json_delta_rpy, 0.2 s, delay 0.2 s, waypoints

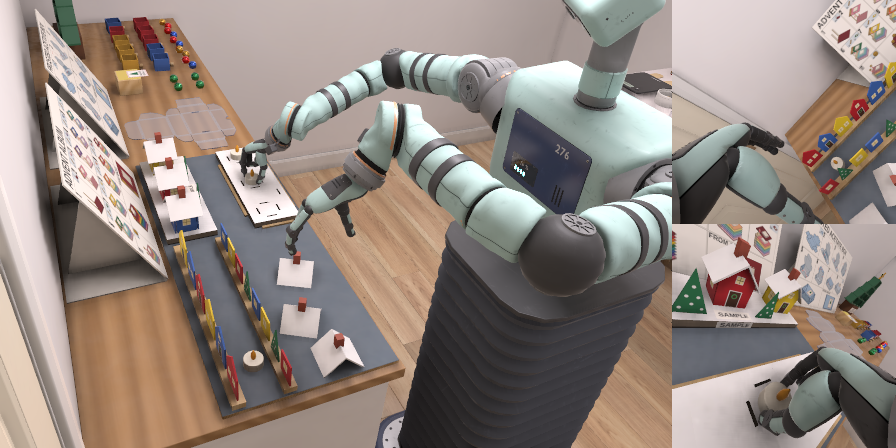R 428 -558 39, 15 9 -99, 50 -87 -1, 19, tips 14 17 104, 12 60 105, 5 37 52. L 498 -4 283, 0 0 -100, -100 0 0, 81, tips 13 10 103, 18 -89 104, 3 -90 105. Base. Camera 813 634 849, -37 -70 -60, -91 41 8

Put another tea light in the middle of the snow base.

{"right": {"position": {"x": -0.4, "y": -0.2, "z": -1.7}, "rotation": {"roll": -0.1, "pitch": 0.0, "yaw": -0.1}, "grip": 0.27, "thumb": {"thumb_x": 0.0, "thumb_y": -2.3, "thumb_z": 0.2}, "index": {"index_x": -0.2, "index_y": 2.3, "index_z": 0.3}, "middle": {"middle_x": 0.0, "middle_y": 0.0, "middle_z": 0.8}}, "left": {"position": {"x": -0.1, "y": 0.2, "z": 0.1}, "rotation": {"roll": 0.0, "pitch": -0.1, "yaw": 0.0}}, "base": {"forward": 0.5, "left": 0.0, "turn_left": 0.0}}
